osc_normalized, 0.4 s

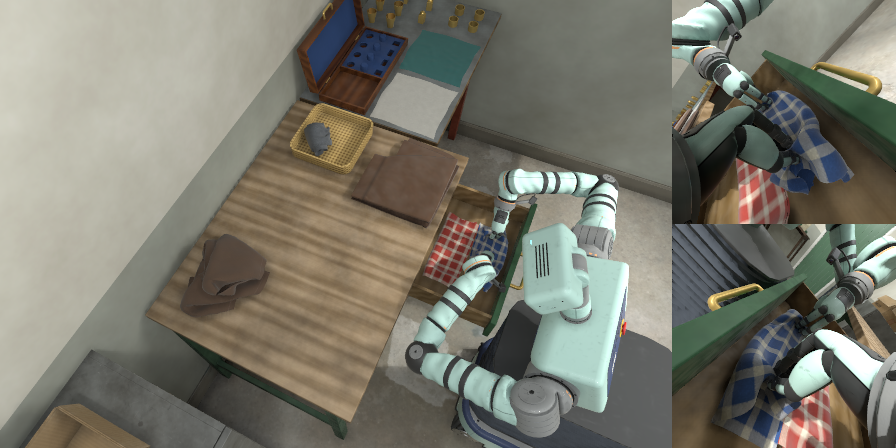R 347 -305 725, -2 3 -100, 0 100 3, 0, tips 12 23 104, 17 35 103, 3 36 104. L 347 -179 725, -2 -3 -100, 0 100 -3, 0, tips 12 -26 105, 18 -37 103, 3 -38 105. Base. Camera 416 576 2148, 26 -43 -86, -90 -44 -5

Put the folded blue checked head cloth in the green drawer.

[-0.028, 0.059, -0.095, -0.002, 0.072, 0.003, 1.00, 0.000, 0.000, 0.000, 0.000, 0.000, 0.000, 0.000, 0.000, 0.000, -0.024, 0.063, -0.096, -0.005, 0.066, 0.002, 1.00, 0.000, 0.000, 0.000, 0.000, 0.000, 0.000, 0.000, 0.000, 0.000, 0.000, 0.000, 0.000]
